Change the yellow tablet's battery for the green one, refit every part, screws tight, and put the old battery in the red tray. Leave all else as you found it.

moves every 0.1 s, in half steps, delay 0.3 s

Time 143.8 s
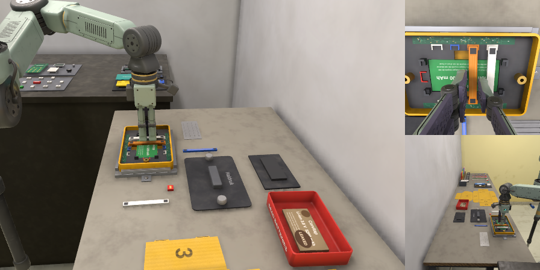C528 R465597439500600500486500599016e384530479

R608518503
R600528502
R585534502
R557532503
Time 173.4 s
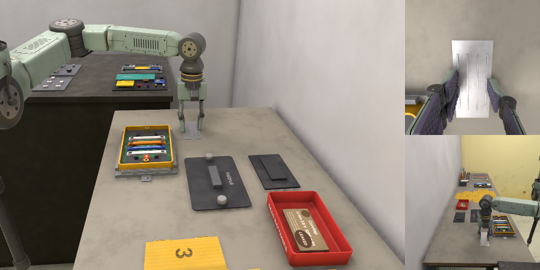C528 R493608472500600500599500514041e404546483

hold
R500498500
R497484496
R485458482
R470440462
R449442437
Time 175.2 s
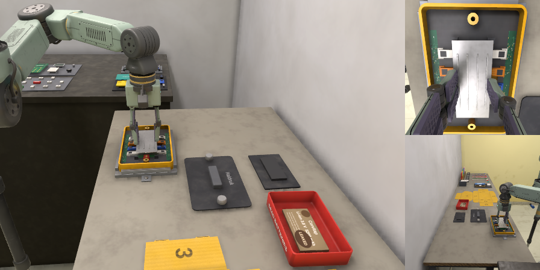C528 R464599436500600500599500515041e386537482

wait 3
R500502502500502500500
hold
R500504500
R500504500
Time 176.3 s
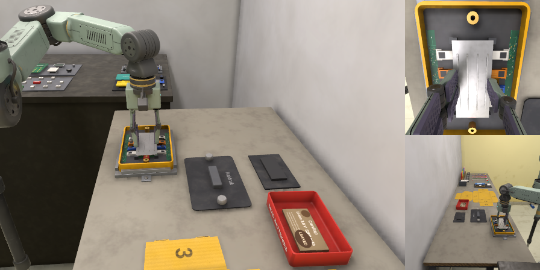C528 R464600436500600500599500514041e386538482

R500500500
hold
hold
hold
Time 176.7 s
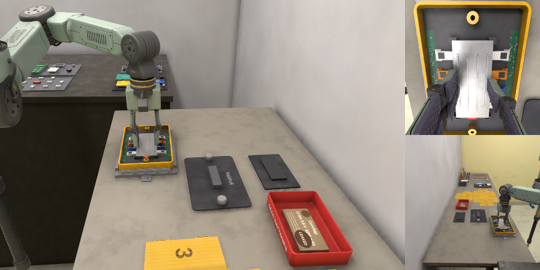C528 R464601436500600500599500514041e386538482

hold
hold
R500498500500500500510
R500498500500500500507
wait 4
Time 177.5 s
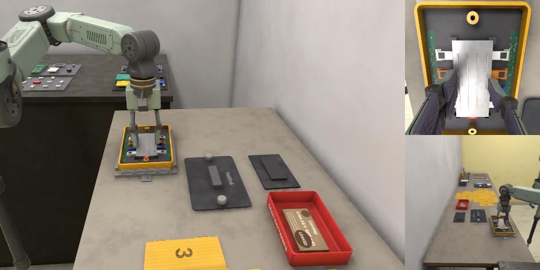C528 R464601436500600500599500514048e386538482

R502488500500500500488
R507476495
R531474479
R560478460
R586488443
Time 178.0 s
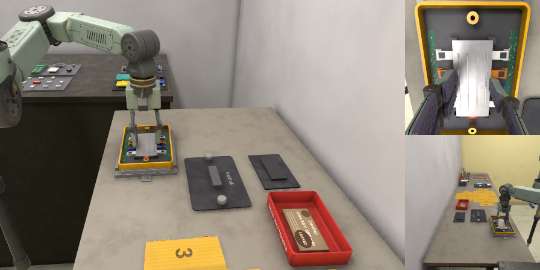C528 R464600436500600500599500514045e386537482

R599496433
R608502428
R608508428
R602514431
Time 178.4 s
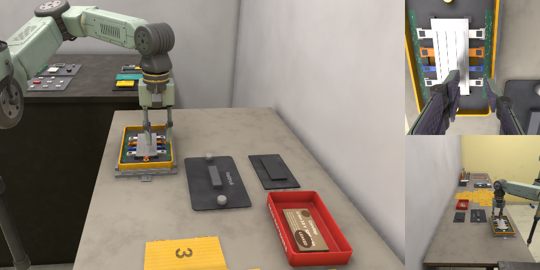C528 R476595428500600500599500514036e402533480

R597518436
R575520451
R549520468
R524516486
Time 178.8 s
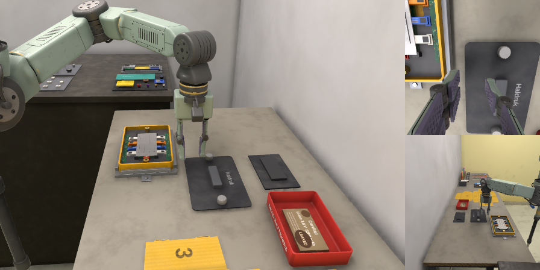C528 R498596413499600500599501514036e430532472

R508514497
hold
hold
R500500500
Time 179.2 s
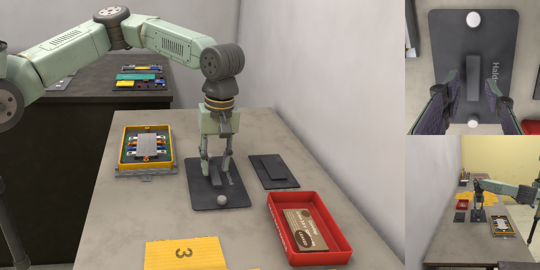C528 R510600405500600500599500514036e443535465

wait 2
R500508500
R500516500
R500520500
R500518500
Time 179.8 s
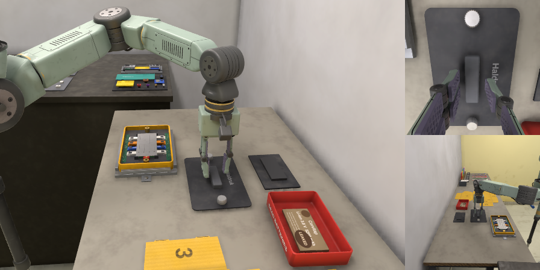C528 R510601405500600500599500514036e442535465

R500512500
R500506498
hold
hold
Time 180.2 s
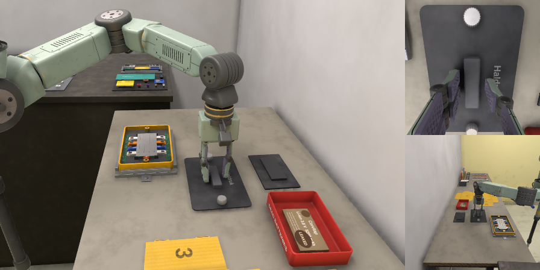C528 R510605405500600500599500514036e443537465

R500500500500500500475
hold
hold
hold
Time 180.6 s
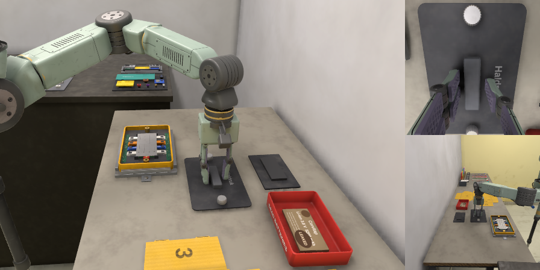C528 R510606405500600500599500514036e443537465

hold
hold
hold
hold
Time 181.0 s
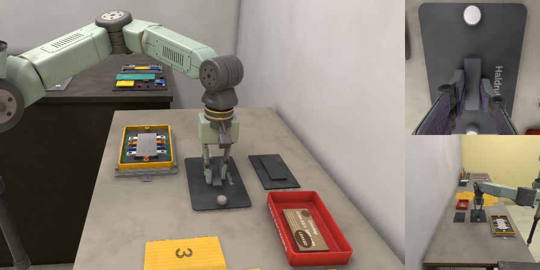C528 R510606405500600500599500514022e443537465

hold
hold
R500486500
R498470502
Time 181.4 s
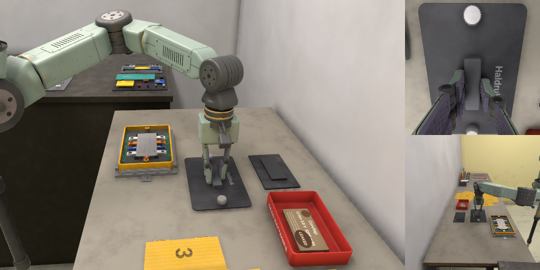C528 R510606405500600500599500514021e443537465

R491454506
R480446513
R453452532
R425466551
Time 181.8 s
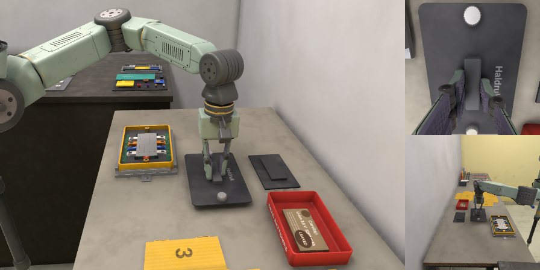C528 R510602405500600500599500514021e443536465

R409478561
R403484564
R399490565
R397496567
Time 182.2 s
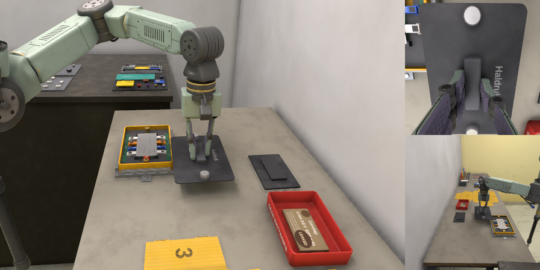C528 R498593413501600500599499514021e431531471

R403502564
R414508557
R438516541
R461520525
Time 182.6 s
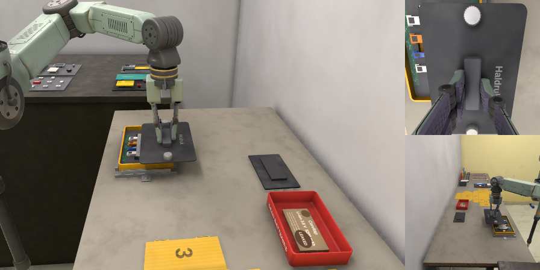C528 R476591428501600500599499514021e405531479

R482518513
R495512505
hold
R500502500
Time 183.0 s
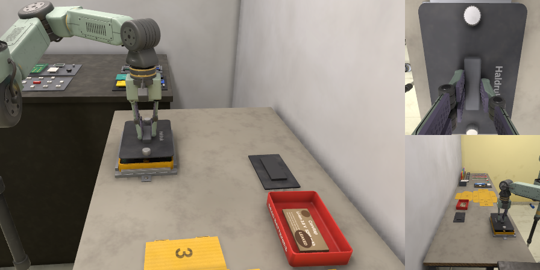C528 R464594435501600500599500514021e387535481

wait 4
R500500500
R500502500
hold
R500504500
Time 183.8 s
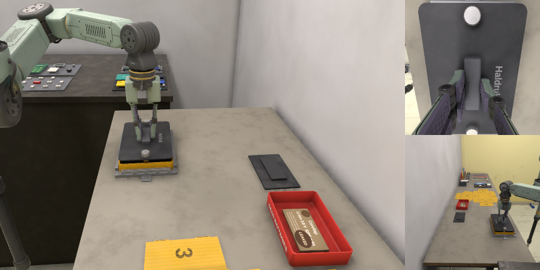C528 R464596436500600500599500514021e386536482

R500506500
R500506500
R500504500
R500504500
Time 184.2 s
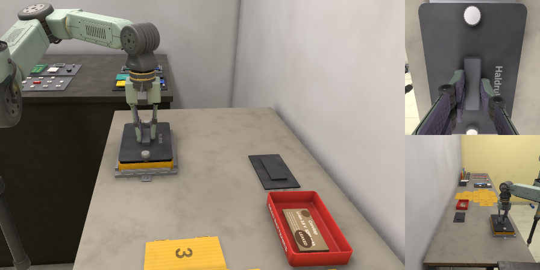C528 R464597436500600500599500514021e386536482

R502504500
R500504498
hold
hold
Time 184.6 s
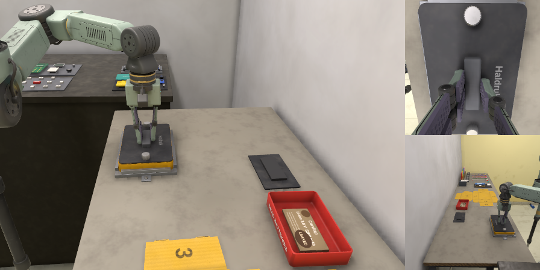C528 R464598436500600500599500514021e386537482

R500502500500500500510
R500502500500500500507
hold
hold
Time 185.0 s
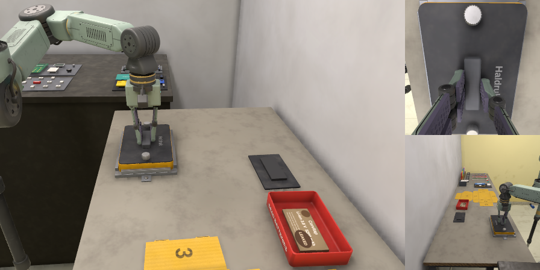C528 R464598436500600500599500514021e386537482

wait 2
R500490500
R500478500500498500500
R501472504500486500500
R499474508500468500500
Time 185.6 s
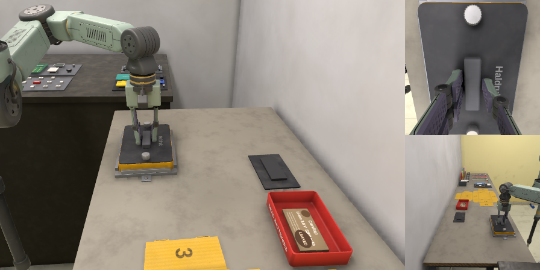C528 R464598435500600500599500514028e386537482

R498480512500438500500
R497488517500412500500
R497492521500398500500e485486494
R498494523500396500500e487494496
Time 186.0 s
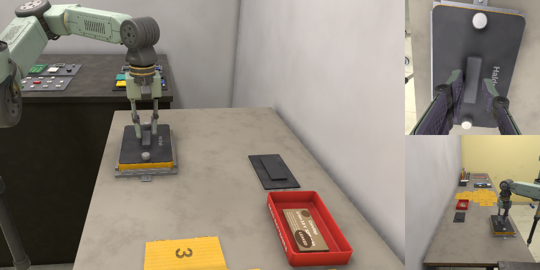C528 R464593437500600500595500530028e385534481

R498498523500392500500e488500498
R495498521500392500500e488502498
R497498521500392500500e487494496
R497498521500394500500e489500498
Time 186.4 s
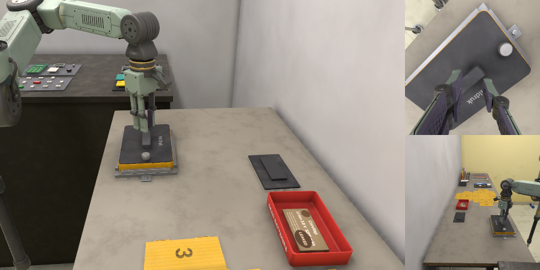C528 R463591441500600500548500588028e382530479

R497498521500392500500e487494496
R497500521500394500500e488504500
R495500521500394500500e489500498
R495500521500394500500e489500498
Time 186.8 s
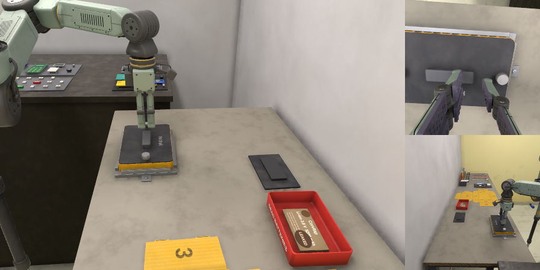C528 R463591446500600500470500596028e379529479

R498500523500392500500e490502500
R498502523500392500500e491498497
R497504521500392500500e492506499
R495504521500396500500e491496495
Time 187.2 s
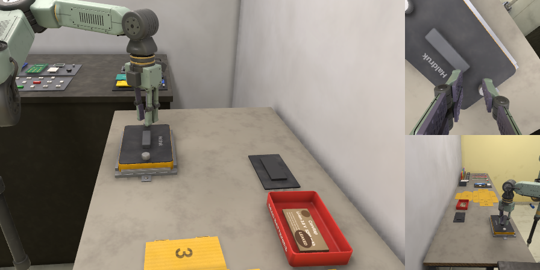C528 R462591450500600500411500546028e376529478

R497504521500400500500e491494495
R497506519500410500500e494508501
R498508512500430500500e496510503
R499508508500454500500e498502500
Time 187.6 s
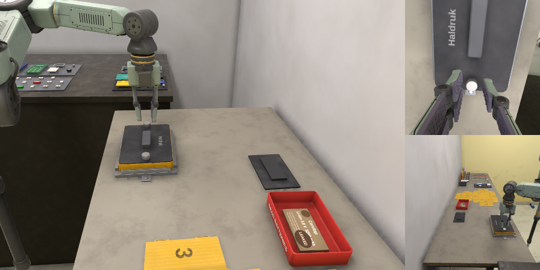C528 R461591455500600500405500469028e374529478

R499508504500476500500e500496498
R500508502
R500506500
hold
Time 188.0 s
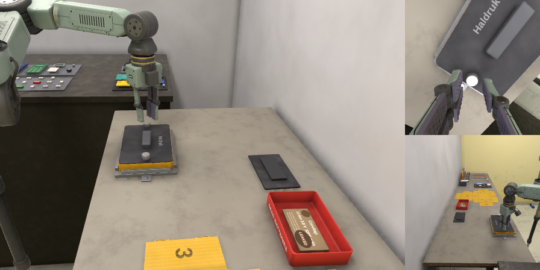C528 R461593457500600500428500430028e373530478

hold
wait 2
R500504500
R500510500
R500514500
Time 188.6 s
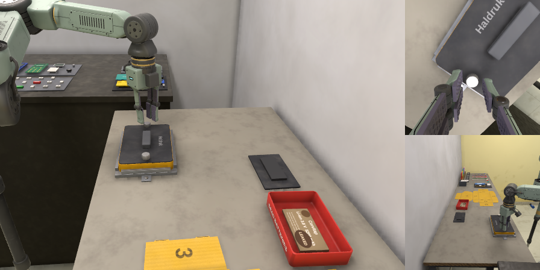C528 R461594458500600500429500429028e373530478

R500514500
R500510500
hold
R500502500
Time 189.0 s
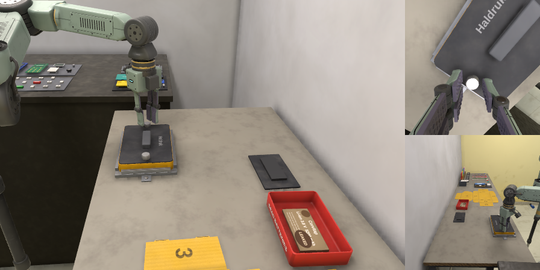C528 R461596458500600500429500429028e373531478

hold
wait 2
R500500500500538500487
R500500500500580500500
R500500500502606500500
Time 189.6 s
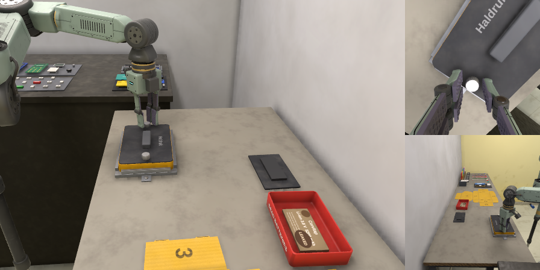C528 R461597458500600500429500429028e373531478

R500500500502614500500e506540511
R500500500500618502500
R502500500500622500500
R500500500500622500496
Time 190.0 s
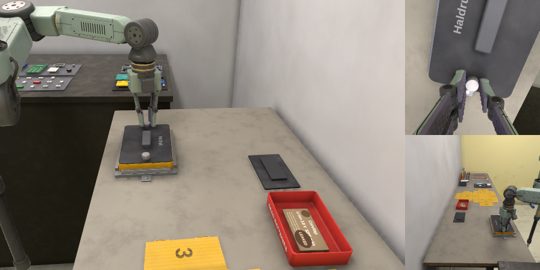C528 R461597458500600500404500471018e373536480

R500500498500622500500
R500500498498620500500e507540507
R500500500498620500500
R500500500500618500500e504512501
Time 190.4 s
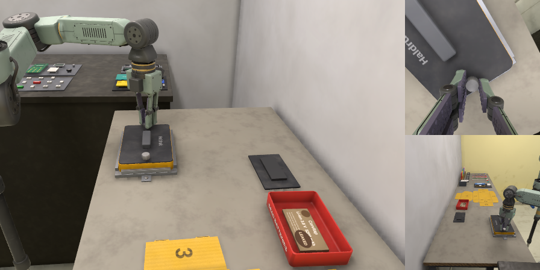C528 R461597458500600501417500556018e374543482

R500500500500620500500e500490498
R500500500500620500500
R500500500500618500500e504508501
R500500500500622500500e500490498
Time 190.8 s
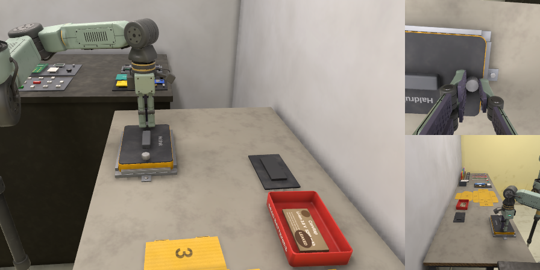C528 R461597458500600500491500600018e375550483

R500500500500622500500
R500500500500620500500
R500500500500618500500e500490498
R500500500500618500500
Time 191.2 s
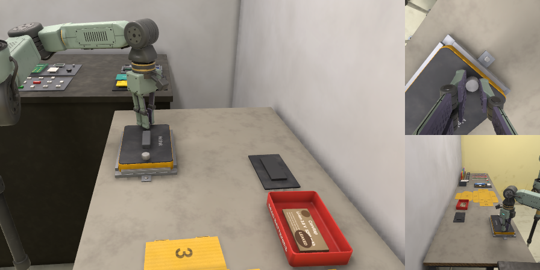C528 R461597458500600500572500569018e375549482

R500500500502618500500
R500500500502622500500e500496500
R500500500500622500500e498484498
R500500500500622500500
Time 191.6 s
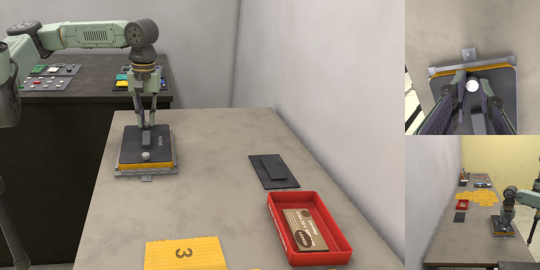C528 R461597458500600500599500488018e375549482

R500500500500618500500
R500500500500610500500
R500500500500594500500
R500500500500558500500
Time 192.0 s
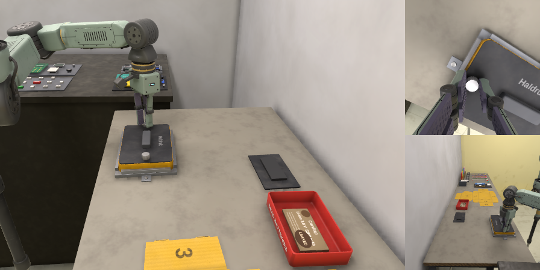C528 R461597458500600500552500414018e375550483

hold
hold
hold
R500500500500462500510
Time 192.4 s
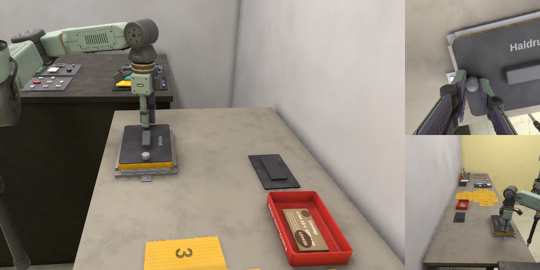C528 R461597458500600500489500401018e376554483

R500500500500422500508
R500500500500396500500
R500500500500386500500
R500500500500384500500
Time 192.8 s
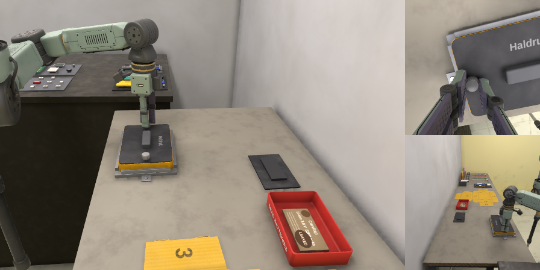C528 R461597458500600500497500400019e376554483

R500500500500382500500
R500500500500384500500
R500500500500384500500e495464493
R500500500500382500500
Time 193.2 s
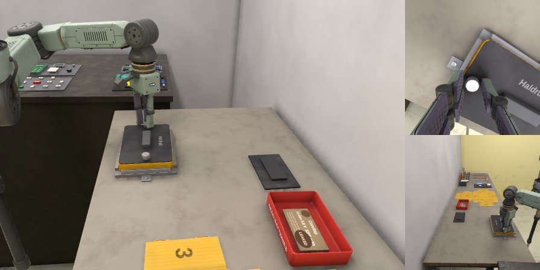C528 R461597458500600500571500429026e375548482

R500500500500386500500
R500500500500384498500
R500498500500382498500
R500498500500384500500
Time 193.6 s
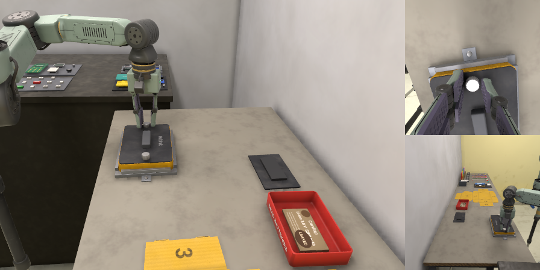C528 R461597457499600500600500509026e374541481

R500500500500382500500
R500500500500382500500e499490496
R500500500500382500500
R500500500500384500500e500506502
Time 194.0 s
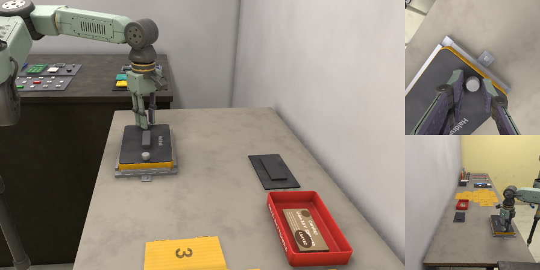C528 R461597458500600500559500581026e373533479

R500500500500384500500e498506502
R500500500500384498500
R500500500500384500500e500496498
R500500500500384500500e502498500
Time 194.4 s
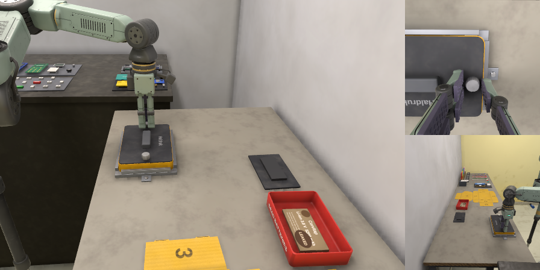C528 R461597458499600500475500597026e373531478

R500500500500386500500e500506502
R498500500500384500500e500502500
R500500500500384500500e500506502
R500500500500382500500e502500500
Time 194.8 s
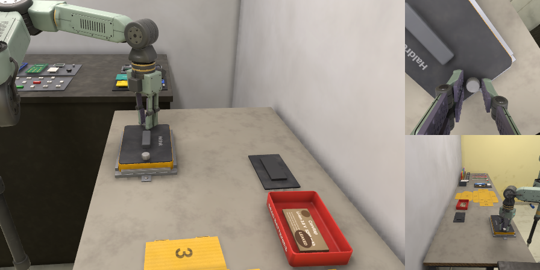C528 R461597458500600500410500544026e373530478

R500500500500386500500
R500500500500392500500
R500500500500412500489e502472489
R500500500500482500500
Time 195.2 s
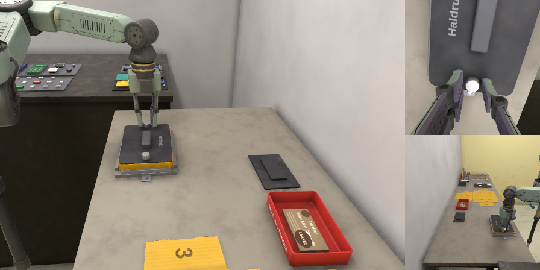C528 R461597458500600500408500461026e373531478

R500500500500554500500
R500500500500596500500
R500500500500610500500
R500500500500618500500
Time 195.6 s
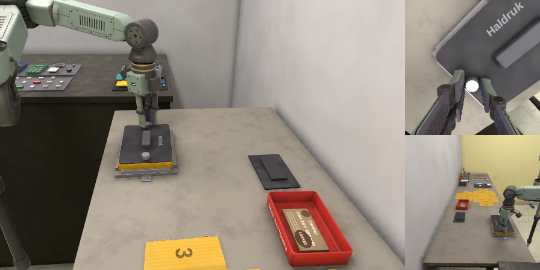C528 R461597458500600500440500420020e373526476

R502500500500616500500e504544513
R502500500500618500500
R500500500500618500500
R500500500500616500500
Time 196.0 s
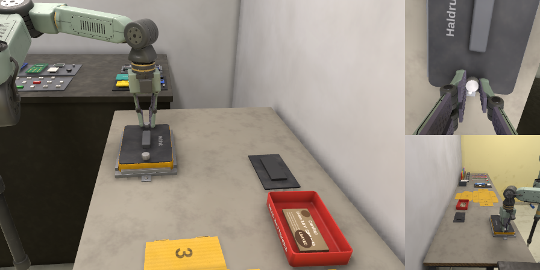C528 R461597458500600500401500484018e373533479

R500500500500618500500
R500500500500616500500
R500500498500618502500
R500500498500616502500e509532507
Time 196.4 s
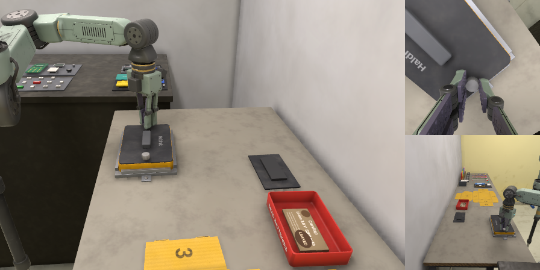C528 R461597458500600500425500566018e374542481

R500500500500618500500
R500500500498616500500e498500500
R500500500498618500500
R500500500500616500500
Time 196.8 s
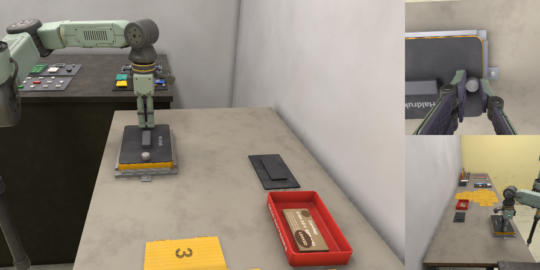C528 R461598458500600501501499600018e375548482

R500500500500616500500e502500500
R500500500500618500500e497480496
R500500500500616500500
R500500500500616500500
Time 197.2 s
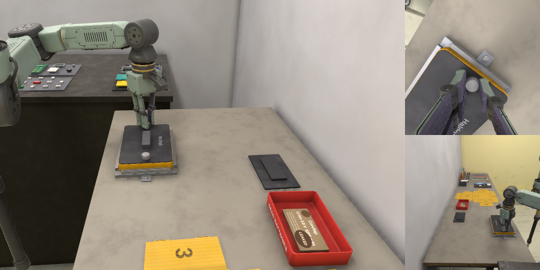C528 R461598458500600500577500564018e375551483

R500500500500618500500e500490498
R500500500500616500500
R500500500500614500500
R500500500500618500500e502496500
